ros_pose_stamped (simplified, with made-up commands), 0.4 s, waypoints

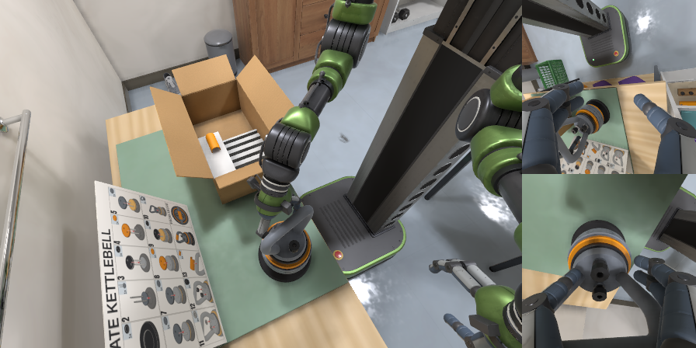R 456 109 166, -12 12 -99, -91 -42 6, 73, tips 0 -48 145, 12 42 147, -12 42 147. L 264 391 263, -15 -40 -90, 30 85 -43, 70, tips 0 44 145, 12 -43 147, -12 -43 147. Base. Camera 575 333 776, -18 -52 -83, -92 40 -5
right_pose: {position: {x: 0.4556, y: 0.1090, z: 0.1662}, orientation: {x: -0.839, y: 0.538, z: 0.083, w: 0.020}}
right_gripper: {position: 0.0732}
right_thumb: {thumb_x: 0.0000, thumb_y: -0.0482, thumb_z: 0.1446}
right_index: {index_x: 0.0115, index_y: 0.0422, index_z: 0.1465}
right_middle: {middle_x: -0.0115, middle_y: 0.0421, middle_z: 0.1467}
left_pose: {position: {x: 0.2642, y: 0.3906, z: 0.2633}, orientation: {x: -0.167, y: -0.961, z: 0.216, w: 0.038}}
left_gripper: {position: 0.0695}
left_thumb: {thumb_x: 0.0000, thumb_y: 0.0439, thumb_z: 0.1455}
left_index: {index_x: 0.0115, index_y: -0.0428, index_z: 0.1467}
left_middle: {middle_x: -0.0115, middle_y: -0.0428, middle_z: 0.1467}
base: {forward: 0.0000, left: 0.0000, turn_left: 0.000}

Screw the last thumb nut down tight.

right_pose: {position: {x: 0.4430, y: 0.1014, z: 0.1712}, orientation: {x: -0.839, y: 0.535, z: 0.099, w: -0.004}}
right_gripper: {position: 0.0847}
right_thumb: {thumb_x: 0.0000, thumb_y: -0.0512, thumb_z: 0.1456}
right_index: {index_x: 0.0115, index_y: 0.0503, index_z: 0.1462}
right_middle: {middle_x: -0.0115, middle_y: 0.0500, middle_z: 0.1464}
left_pose: {position: {x: 0.2644, y: 0.3909, z: 0.2632}, orientation: {x: -0.167, y: -0.961, z: 0.215, w: 0.038}}
left_gripper: {position: 0.0700}
left_thumb: {thumb_x: 0.0000, thumb_y: 0.0440, thumb_z: 0.1455}
left_index: {index_x: 0.0115, index_y: -0.0431, index_z: 0.1467}
left_middle: {middle_x: -0.0115, middle_y: -0.0431, middle_z: 0.1467}
